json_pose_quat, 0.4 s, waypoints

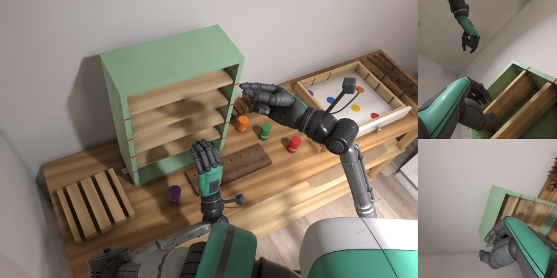R 399 261 597, -26 94 21, 83 33 -45, 9, tips 16 29 125, 15 64 125, 6 43 74, -10 40 66, -22 39 59. L 402 346 315, 68 72 14, -5 23 -97, 26, tips 15 -26 125, 21 -67 126, 4 -67 126, -12 -67 121, -27 -70 109. Base. Camera -130 236 1126, 57 10 -81, 30 -95 10
{"right": {"position": [0.399, 0.261, 0.597], "rotation": [0.711, -0.490, -0.396, -0.311], "gripper": 0.009, "thumb": [0.016, 0.029, 0.125], "index": [0.015, 0.064, 0.125], "middle": [0.006, 0.043, 0.074], "ring": [-0.010, 0.040, 0.066], "little": [-0.022, 0.039, 0.059]}, "left": {"position": [0.402, 0.346, 0.315], "rotation": [0.723, -0.584, 0.302, -0.211], "gripper": 0.026, "thumb": [0.015, -0.026, 0.125], "index": [0.021, -0.067, 0.126], "middle": [0.004, -0.067, 0.126], "ring": [-0.012, -0.067, 0.121], "little": [-0.027, -0.070, 0.109]}, "base": [0.000, 0.000, 0.000]}

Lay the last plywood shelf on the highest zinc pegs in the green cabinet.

{"done": true}
